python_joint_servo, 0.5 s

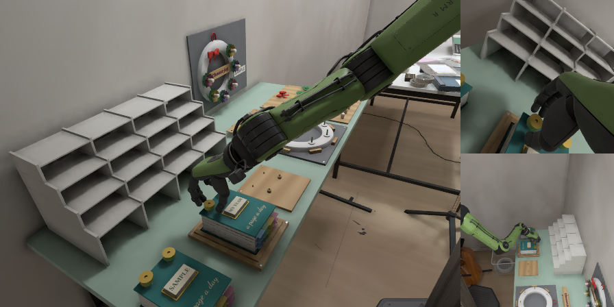R joints 1 40 82 -71 78, 430 -538 81, 4 -6 -100, 27 -96 7, 32, tips 15 23 124, 23 70 125, 6 70 125, -10 40 66. Torso joints 846. Base. Camera 719 -131 518, -56 -64 -53, -73 68 -5
arm.servo_j([0.010, 0.690, 1.427, -1.240, 1.370])
arm.gripper.move(0.032)
arm.move_thumb(0.015, 0.023, 0.124)
arm.move_index(0.023, 0.070, 0.125)
arm.move_middle(0.006, 0.070, 0.125)
arm.move_ring(-0.010, 0.040, 0.066)
torso.move(0.846)
base.move(0.000, 0.000, 0.000)

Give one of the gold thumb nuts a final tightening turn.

arm.servo_j([0.012, 0.690, 1.427, -1.244, 1.371])
arm.gripper.move(0.023)
arm.move_thumb(0.015, 0.028, 0.124)
arm.move_index(0.023, 0.066, 0.125)
arm.move_middle(0.006, 0.064, 0.125)
